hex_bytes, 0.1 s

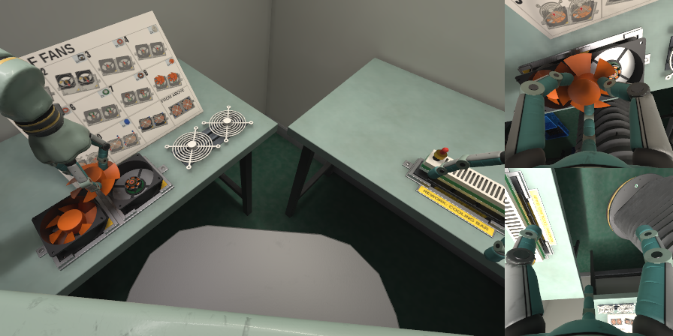R 377 347 171, 0 100 0, -99 0 -15, 142, tips 0 -82 147, 71 41 147, -71 41 147. L -356 440 295, 0 100 0, 52 0 86, 45, tips 0 23 145, 31 -17 146, -29 -16 146. Base. Camera 542, 0 82 58, 100 0 0

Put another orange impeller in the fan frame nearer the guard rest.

8008008008008008000008008008008008008008008008007B18728408067F07F7CA4800800800800800800800800800800800800
